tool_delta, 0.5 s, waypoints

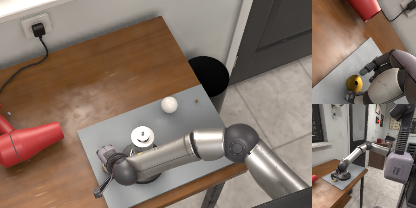R -98 1341 540, -1 100 3, -51 -3 86, 21, tips 13 15 105, 13 63 105, 6 36 62, -8 33 55. Base. Camera 1367, 3 87 49, 100 -3 0

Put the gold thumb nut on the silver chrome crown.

R500500503500500499479t500507500i500489500m500500499r500500500 B501499500
